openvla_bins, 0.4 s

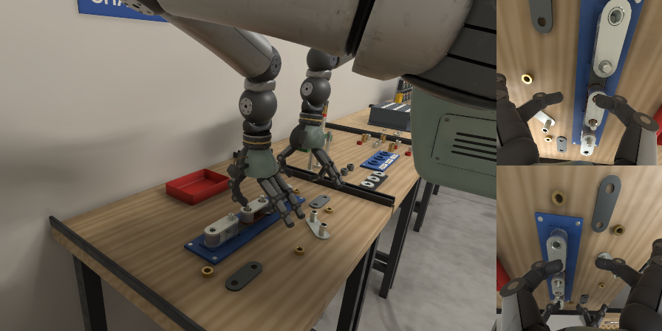R 140 37 862, -13 97 19, 90 20 -38, 44, tips 0 -32 129, 23 102 129, 0 30 130, -23 102 129. L 15 98 720, -2 94 33, -80 -21 56, 44, tips 0 32 129, 23 -102 129, 0 -30 131, -23 -102 129. Base. Camera 415, 6 -93 -36

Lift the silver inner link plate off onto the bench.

128 128 129 127 127 128 91 128 128 128 128 128 128 128 128 128 128 128 128 132 126 170 133 127 134 90 128 128 128 128 128 128 128 128 128 128 128 128 128 128 128
